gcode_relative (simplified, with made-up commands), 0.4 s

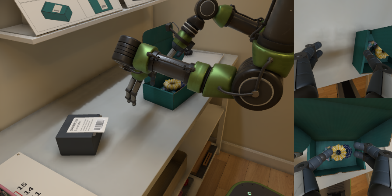R 534 25 941, 56 -18 -81, 6 -97 25, 48, tips 0 -33 137, 12 33 138, -12 33 137. L 525 215 874, 27 -19 -94, 3 -98 20, 105, tips 0 62 145, 12 -60 147, -12 -60 147. Base. Camera -5 747 1289, 59 -62 -51, -74 -67 -4

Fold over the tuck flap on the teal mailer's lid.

T1 G91 G1 X5.4 Y-0.3 Z35.3 A-11.1 B-2.9 C11.9 S55.5
T1 M100 (thumb) 0.0 -10.8 0.8
T1 M100 (index) 0.0 7.0 -0.4
T1 M100 (middle) 0.0 7.2 -0.5
T2 G91 G1 X0.0 Y0.0 Z0.0 A0.0 B0.0 C0.0 S105.4
